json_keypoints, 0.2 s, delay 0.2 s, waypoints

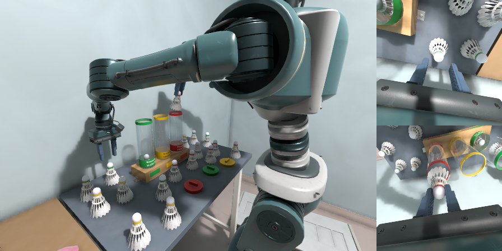R 501 -97 369, 30 1 -95, -4 100 0, 24. L 600 253 131, 1 1 -100, -1 100 1, 44. Base. Camera -77 565 461, 59 -76 -29, -79 -61 0
{"right": {"points": [465.7, -98.1, 483.9, 502.1, -118.8, 369.3, 500.4, -74.9, 369.3]}, "left": {"points": [599.0, 251.4, 251.4, 599.6, 285.0, 131.8, 600.3, 220.7, 131.0]}, "base": [0.0, 0.0, 0.000]}

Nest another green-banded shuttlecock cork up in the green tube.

{"right": {"points": [469.3, -97.1, 465.5, 505.1, -115.9, 350.7, 503.5, -75.8, 350.7]}, "left": {"points": [601.0, 250.8, 208.5, 601.5, 272.3, 88.6, 602.4, 231.1, 88.3]}, "base": [-0.4, 0.1, 0.000]}
